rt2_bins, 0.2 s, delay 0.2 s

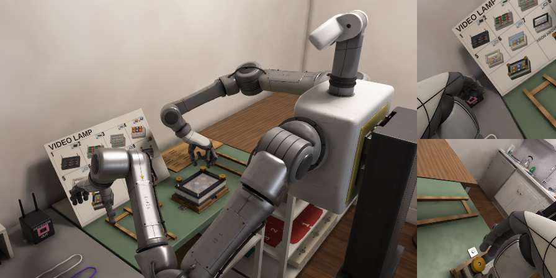R 560 -48 94, -1 -1 -100, -84 -54 2, 36, tips 14 25 134, 26 76 135, 7 78 135, -11 43 70. L 542 439 162, 0 0 -100, -100 0 0, 104, tips 7 24 126, 25 -126 126, 7 -126 127, -11 -127 123. Base. Camera -246 914 830, 56 -70 -45, -78 -63 1

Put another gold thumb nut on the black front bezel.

0 128 161 129 129 128 209 162 128 128 128 128 128 128 128 127 128 128 128 128 128 128 128 128 128 128 0 128 128 128 128 128 128 128 128 128 128 128 128 128 128 128
